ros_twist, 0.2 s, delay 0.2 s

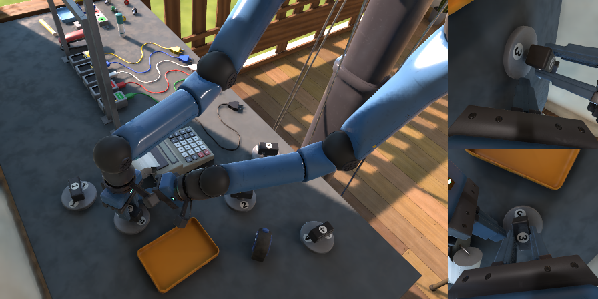R 657 -103 922, 0 0 -100, 88 47 1, 28. L 607 -127 896, 60 -59 -53, 37 -38 85, 0. Base. Camera 782 315 1678, -46 -43 -78, -76 64 9

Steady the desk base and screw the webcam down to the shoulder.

right_twist: {linear: {x: -0.001, y: -0.002, z: 0.000}, angular: {x: 0.00, y: -0.01, z: -2.25}}
right_gripper: {position: 0.000}
left_twist: {linear: {x: 0.000, y: 0.000, z: 0.000}, angular: {x: 0.00, y: 0.00, z: 0.00}}
left_gripper: {position: 0.001}
cmd_vel: {linear: {x: 0.000, y: 0.000}, angular: {z: 0.00}}
